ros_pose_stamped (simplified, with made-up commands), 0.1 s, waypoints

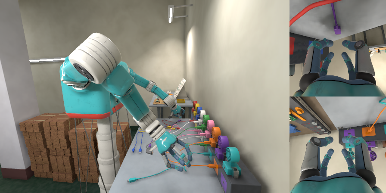R 487 -339 124, 69 -15 -71, 65 58 50, 34, tips 0 -24 123, 24 0 123, 0 24 123, -24 0 123. L 480 408 56, 39 59 -71, -89 3 -46, 34, tips 0 24 123, 24 0 123, 0 -24 123, -24 0 123. Base. Camera 466 -827 465, -22 96 -19, 97 22 -5
right_pose: {position: {x: 0.4869, y: -0.3393, z: 0.1243}, orientation: {x: 0.448, y: 0.809, z: 0.109, w: 0.364}}
right_gripper: {position: 0.0343}
right_thumb: {thumb_x: 0.0000, thumb_y: -0.0240, thumb_z: 0.1233}
right_index: {index_x: 0.0238, index_y: 0.0000, index_z: 0.1234}
right_middle: {middle_x: 0.0000, middle_y: 0.0237, middle_z: 0.1228}
right_ring: {ring_x: -0.0245, ring_y: 0.0000, ring_z: 0.1232}
left_pose: {position: {x: 0.4797, y: 0.4083, z: 0.0564}, orientation: {x: -0.696, y: 0.607, z: 0.053, w: 0.380}}
left_gripper: {position: 0.0342}
left_thumb: {thumb_x: 0.0000, thumb_y: 0.0238, thumb_z: 0.1233}
left_index: {index_x: 0.0238, index_y: 0.0000, index_z: 0.1231}
left_middle: {middle_x: 0.0000, middle_y: -0.0238, middle_z: 0.1232}
left_ring: {ring_x: -0.0237, ring_y: 0.0000, ring_z: 0.1231}
base: {forward: 0.0000, left: 0.0000, turn_left: 0.000}

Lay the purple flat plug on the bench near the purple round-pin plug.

right_pose: {position: {x: 0.4870, y: -0.3393, z: 0.1243}, orientation: {x: 0.448, y: 0.809, z: 0.109, w: 0.364}}
right_gripper: {position: 0.0341}
right_index: {index_x: 0.0246, index_y: 0.0000, index_z: 0.1237}
right_middle: {middle_x: 0.0000, middle_y: 0.0245, middle_z: 0.1229}
right_ring: {ring_x: -0.0247, ring_y: 0.0000, ring_z: 0.1227}
left_pose: {position: {x: 0.4837, y: 0.4090, z: 0.0271}, orientation: {x: -0.713, y: 0.586, z: 0.079, w: 0.378}}
left_gripper: {position: 0.0337}
left_thumb: {thumb_x: 0.0000, thumb_y: 0.0238, thumb_z: 0.1226}
left_index: {index_x: 0.0235, index_y: 0.0000, index_z: 0.1235}
left_middle: {middle_x: 0.0000, middle_y: -0.0241, middle_z: 0.1234}
left_ring: {ring_x: -0.0244, ring_y: 0.0000, ring_z: 0.1233}
base: {forward: -0.0005, left: 0.0000, turn_left: 0.000}
